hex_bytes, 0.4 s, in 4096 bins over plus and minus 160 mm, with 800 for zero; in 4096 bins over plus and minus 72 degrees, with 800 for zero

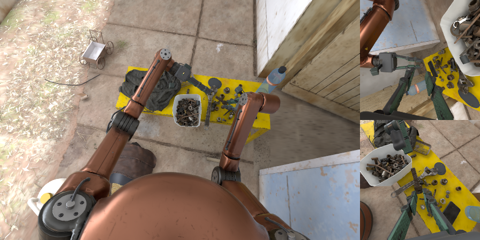R 258 815 405, -27 87 41, 52 -23 82, 20. L 135 762 460, 83 42 -36, -15 80 57, 34. Camera 1421, 0 93 36, 100 0 0

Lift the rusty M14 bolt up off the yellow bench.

8038017F68038047EFFF78087FF836800800800C04
